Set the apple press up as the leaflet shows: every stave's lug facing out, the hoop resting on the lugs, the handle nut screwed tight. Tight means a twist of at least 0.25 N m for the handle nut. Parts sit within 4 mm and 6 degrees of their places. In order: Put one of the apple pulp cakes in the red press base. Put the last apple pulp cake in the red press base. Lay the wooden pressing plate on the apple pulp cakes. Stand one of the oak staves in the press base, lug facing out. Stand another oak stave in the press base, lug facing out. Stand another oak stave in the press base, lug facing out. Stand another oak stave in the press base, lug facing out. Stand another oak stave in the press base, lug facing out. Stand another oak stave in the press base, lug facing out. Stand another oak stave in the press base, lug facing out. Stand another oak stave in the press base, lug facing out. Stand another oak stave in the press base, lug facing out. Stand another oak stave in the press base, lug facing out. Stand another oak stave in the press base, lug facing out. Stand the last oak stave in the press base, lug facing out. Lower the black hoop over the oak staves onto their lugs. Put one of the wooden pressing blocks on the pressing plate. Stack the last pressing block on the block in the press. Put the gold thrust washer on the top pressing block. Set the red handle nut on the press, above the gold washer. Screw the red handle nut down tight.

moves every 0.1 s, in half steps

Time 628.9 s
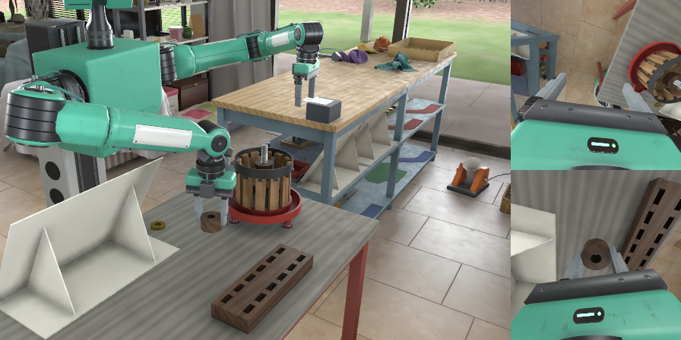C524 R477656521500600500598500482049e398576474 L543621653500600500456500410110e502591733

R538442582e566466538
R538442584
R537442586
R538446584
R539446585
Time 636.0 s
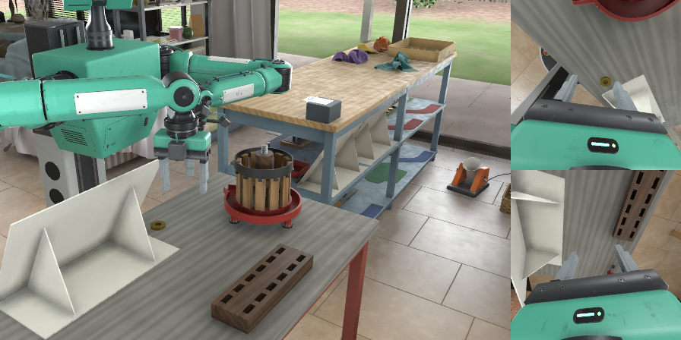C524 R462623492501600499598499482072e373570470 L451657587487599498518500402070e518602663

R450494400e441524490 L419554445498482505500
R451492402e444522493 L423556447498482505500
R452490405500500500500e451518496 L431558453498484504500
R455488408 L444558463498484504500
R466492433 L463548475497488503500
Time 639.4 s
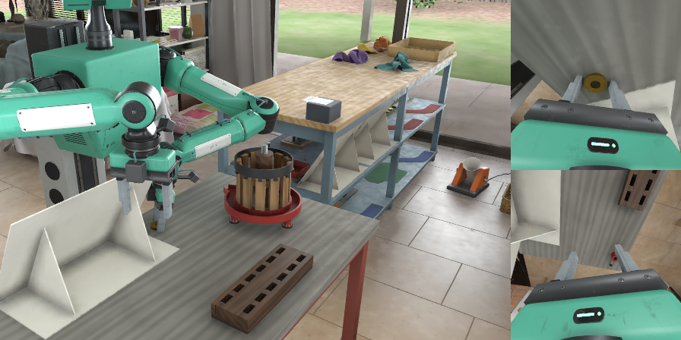C524 R449621464500600500598500482072e356577468 L432694572483598494533500406044e507628639

L501500503500500500460
L501492503500500500490
L503466503500500500490
L507436505498500499490e510460498
L520414509e519444511
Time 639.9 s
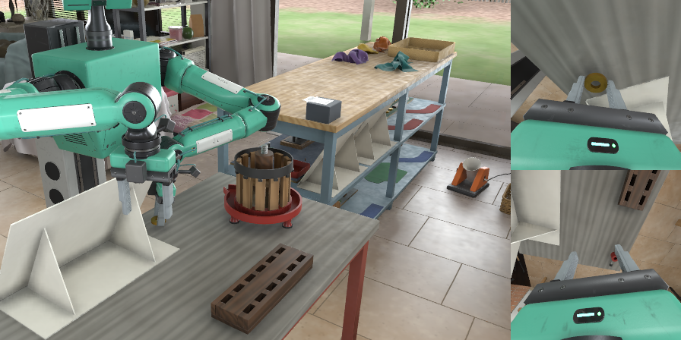C524 R449622464500600500598500482072e356577468 L433687572483598494533500406043e508624640

L538406512e524440526
L553406514e525440537
L561412516
L567418516
L573420519
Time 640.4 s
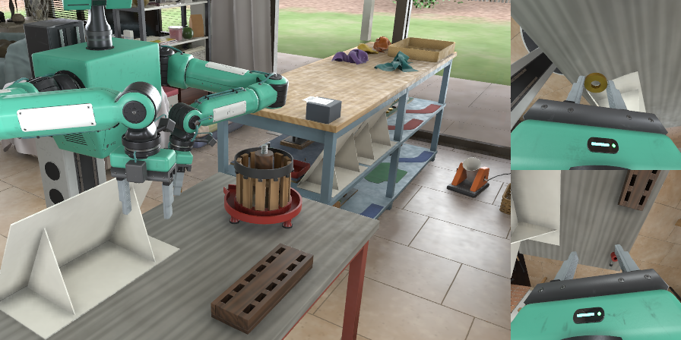C524 R449621464500600500598500482072e356577468 L447664575483598494534500406043e515609650

L574424519
L578426521
L580430522
L580432522
L583434521
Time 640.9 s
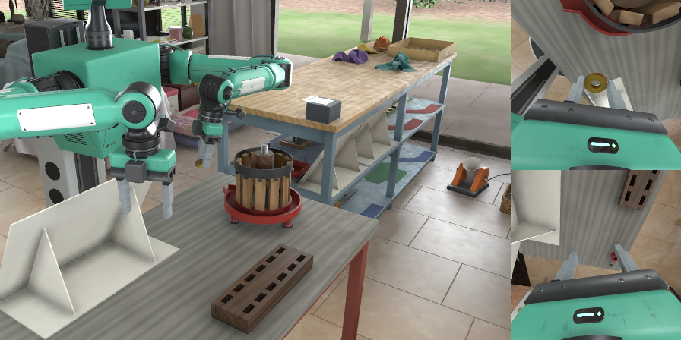C524 R449621464500600500598500482072e356577468 L468645580483598494534500406043e519598666

L583438521
L587440521501500498500
L591442522
L592446525e498470539
L593452523
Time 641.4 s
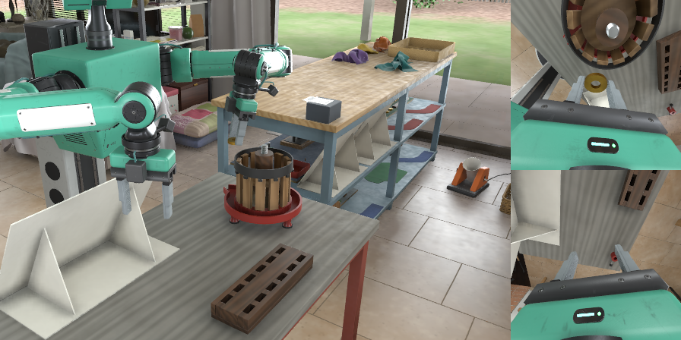C524 R449622464500600500598500482072e356577468 L491630585483598494534500406043e519591678

L596462525
L590482524
L558514517
L525538507
L507536503
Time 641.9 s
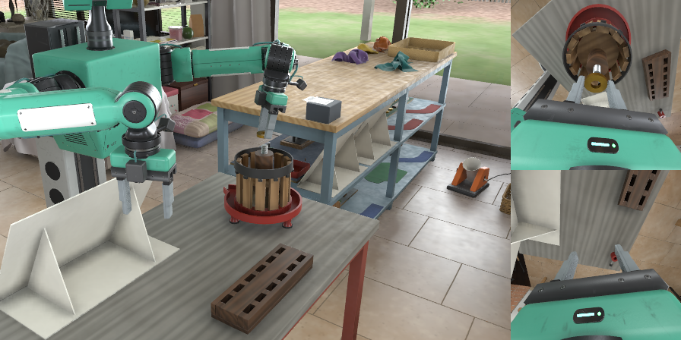C524 R449621464500600500598500482072e356577468 L509628590483598494534500406043e519592684

L501520503
L499508502
L499504502
hold
hold
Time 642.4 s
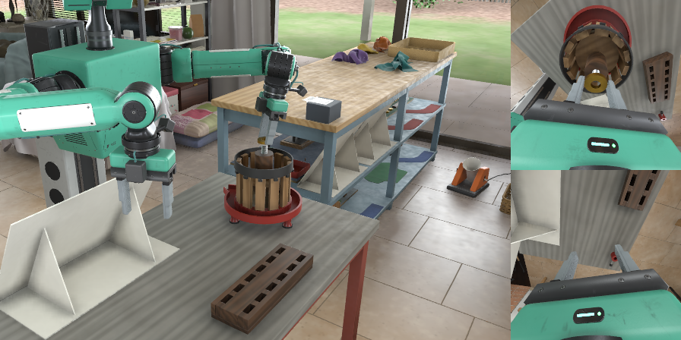C524 R449621464500600500598500482072e356577468 L510632590484599495534500406043e519593684

L498500504
L498506504
L497514503499500502500
L497516503
L498516504
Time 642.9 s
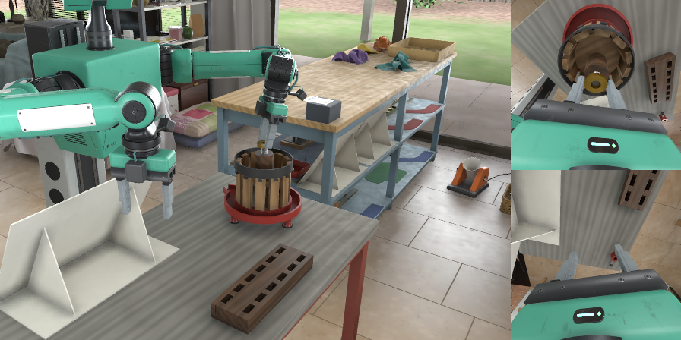C524 R449621464500600500598500482072e356577468 L509635590483598494534500406043e519595685

L498518504
L498524504
L500524504
L501520503
L499510502
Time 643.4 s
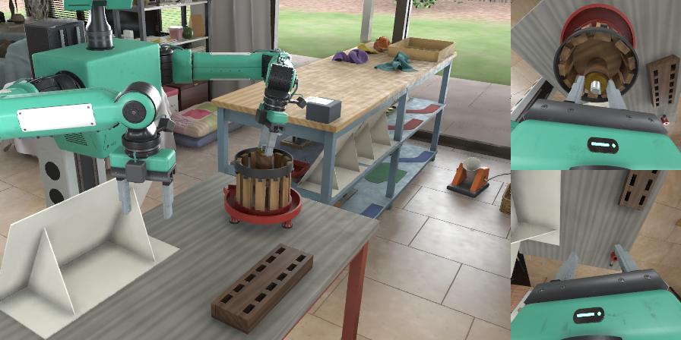C524 R449621464500600500598500482072e356577468 L509641590483598494534500406043e519598685

hold
hold
R501498503500500500492 L499502502500500500521
hold
hold
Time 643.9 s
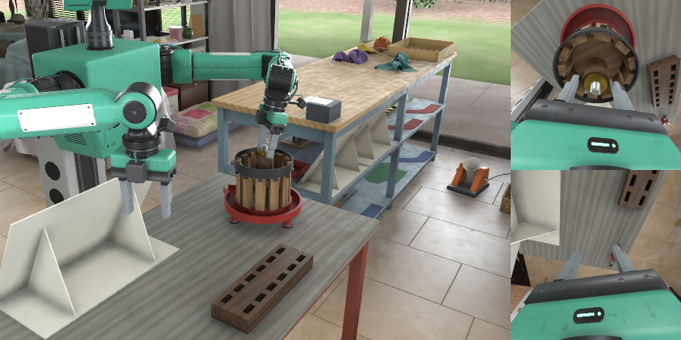C524 R449622464500600500598500482064e356577468 L509642590483598494534501406064e519598685

hold
R497496501500502500500 L497494503
R498488495500516500500 L498474504
R502480486498530499500 L501452507e500472496
R503490477498536499500 L510434522501500498500
